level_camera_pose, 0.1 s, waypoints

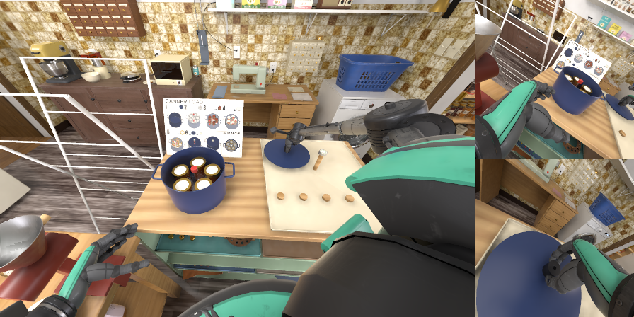R 276 546 671, 4 99 11, 32 -11 94, 26, tips 15 25 124, 24 66 126, 6 66 125, -10 40 61, -21 39 55. L -249 430 142, 69 47 56, 63 0 -78, 90, tips 15 6 124, 21 -99 126, 4 -100 125, -12 -100 122, -28 -100 105. Base. Head -32 42. Camera 599, 0 68 73, 100 -1 0
R569636418504599511532489594026t500500500i500500500m500500500r500500500l500500500 L438607286569547556563500422090t500500500i500500500m500500500r500500500l500500500 B500500500 E500500

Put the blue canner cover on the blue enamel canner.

R569624417504599511532489594010t502526492i498486496m499489495r500500497l500500498 L438607285569547556563500422091m500499500l500499499 B500499500 E502497
